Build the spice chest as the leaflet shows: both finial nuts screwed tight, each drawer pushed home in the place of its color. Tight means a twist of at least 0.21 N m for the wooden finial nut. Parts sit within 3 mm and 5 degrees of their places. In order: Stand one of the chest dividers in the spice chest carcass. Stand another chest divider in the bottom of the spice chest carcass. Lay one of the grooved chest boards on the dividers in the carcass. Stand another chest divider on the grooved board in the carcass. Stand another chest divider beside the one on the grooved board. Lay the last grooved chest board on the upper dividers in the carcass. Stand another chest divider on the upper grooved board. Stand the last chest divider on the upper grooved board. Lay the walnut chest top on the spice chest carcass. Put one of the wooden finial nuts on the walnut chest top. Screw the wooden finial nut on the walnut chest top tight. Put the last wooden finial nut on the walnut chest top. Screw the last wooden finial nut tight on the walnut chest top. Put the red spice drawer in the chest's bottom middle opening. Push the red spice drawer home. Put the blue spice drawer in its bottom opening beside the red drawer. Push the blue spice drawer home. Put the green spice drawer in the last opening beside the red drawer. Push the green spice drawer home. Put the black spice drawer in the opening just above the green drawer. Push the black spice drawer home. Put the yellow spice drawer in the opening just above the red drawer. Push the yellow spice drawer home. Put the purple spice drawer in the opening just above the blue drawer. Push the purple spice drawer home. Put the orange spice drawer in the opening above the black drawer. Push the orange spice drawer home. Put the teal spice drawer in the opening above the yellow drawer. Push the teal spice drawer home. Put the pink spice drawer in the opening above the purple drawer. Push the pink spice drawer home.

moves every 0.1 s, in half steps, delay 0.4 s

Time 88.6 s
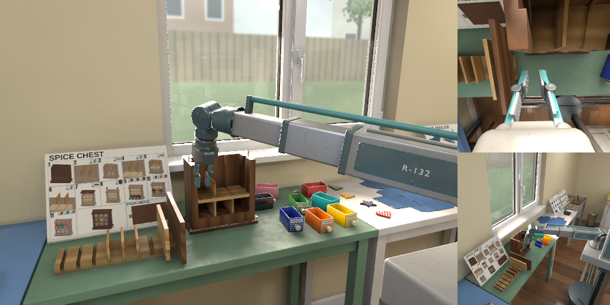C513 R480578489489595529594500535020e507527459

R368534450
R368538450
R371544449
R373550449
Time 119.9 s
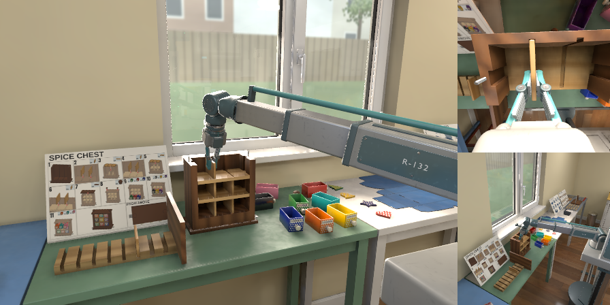C513 R488572517489595529594500535007e512521484

hold
hold
hold
hold
hold
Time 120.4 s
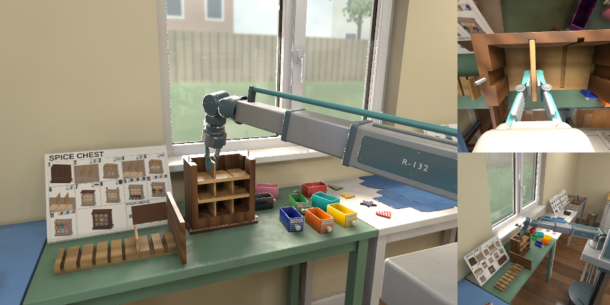C513 R488572517489595529594500535014e513522484

R506480485
R511460467
R512442448
R504436432
R484446419
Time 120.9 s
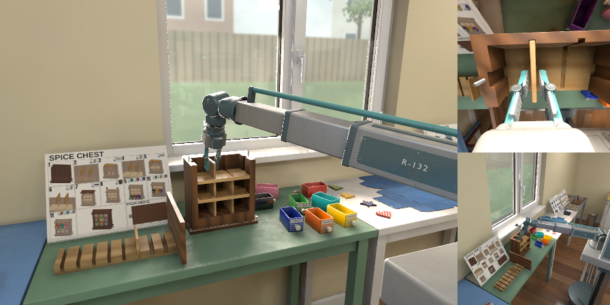C513 R488572517489595529594500535020e512522484

R460462409
R435490404
R415516405
R402540412500502500500
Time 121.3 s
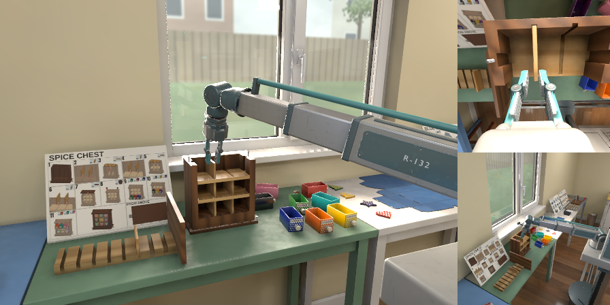C513 R489563509489595529594500535020e514515478

R395556420
R395566429500502500500
R394574435
R396580440
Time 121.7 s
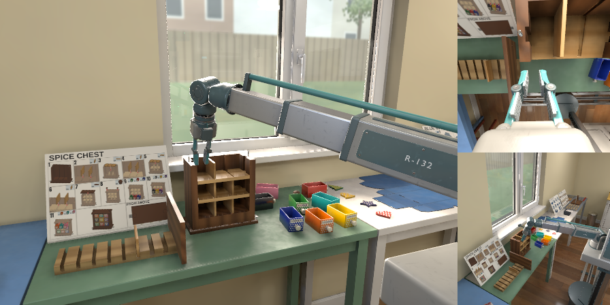C513 R479562494489595529594500535020e507512465

R397584443
R398588446
R401592448500502500500
R405596452
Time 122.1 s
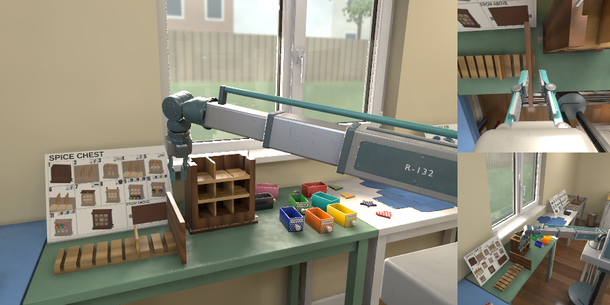C513 R462572482490595529594500534020e491521454

R414600457
R434594467
R454580476
R475554487499500502500
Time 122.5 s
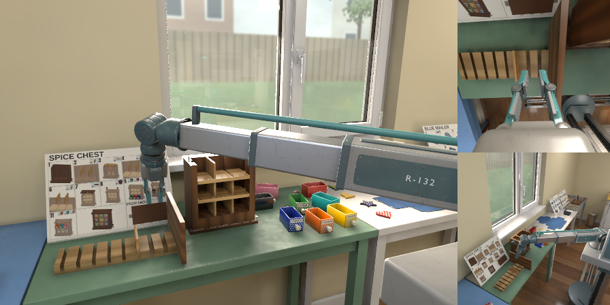C513 R445587473490595529594499534020e476533447

R489532494
hold
R498504499
hold
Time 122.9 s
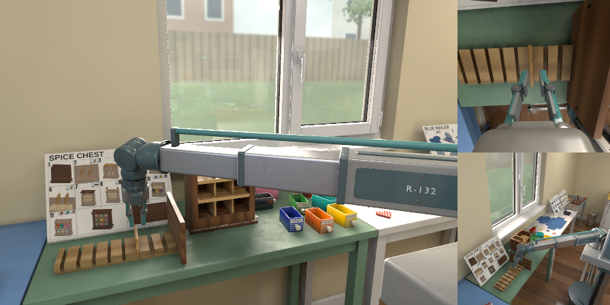C513 R434602468490595530594499533020e464546442

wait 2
R500520500
R500540500
R500558500
R499560502
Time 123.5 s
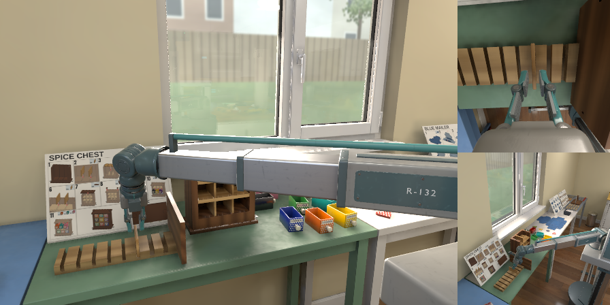C513 R434604467490595529594500533020e463550442

R499544502
hold
hold
R501502498500500500480
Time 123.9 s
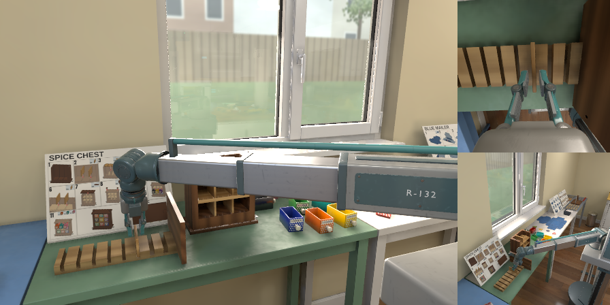C513 R434609467490595529594500533020e463554442

hold
hold
hold
hold
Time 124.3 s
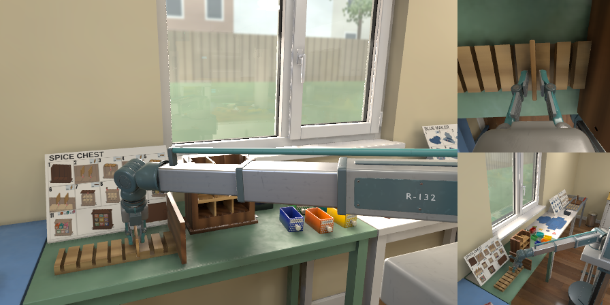C513 R433615468490595529594500533020e463559442

hold
hold
hold
R500478500
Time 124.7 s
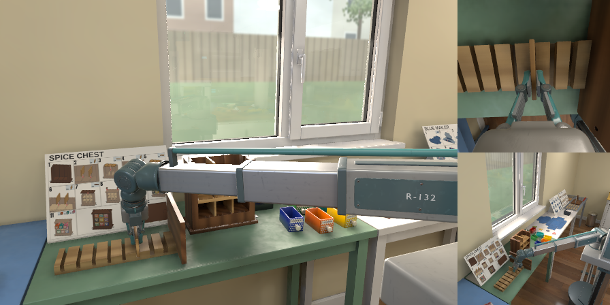C513 R434615467490595529594500533008e463559442

R502454501
R507426504
R517410507
R535396512
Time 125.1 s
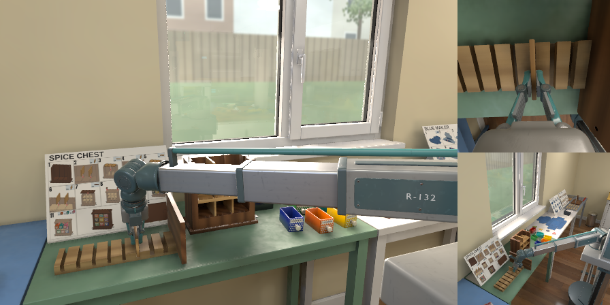C513 R434615467490595529594500533007e463559442

R557390517498500499500
R577390521
R591396521
R601408522498498499500
